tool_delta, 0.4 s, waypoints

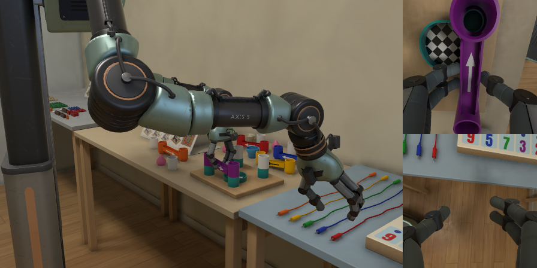R 272 368 774, 42 88 20, 69 -18 -70, 55, tips 0 -37 145, 12 35 147, -12 36 146. L 66 487 1385, 1 100 0, -81 1 -58, 23, tips 0 21 145, 12 -20 146, -12 -20 146. Base. Camera 566, 0 26 96, 100 1 0

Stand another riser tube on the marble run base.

R500500500500500500501t500501500i500500500m500500500 L500500486500500500514t500509500i500491500m500491500 B500500500
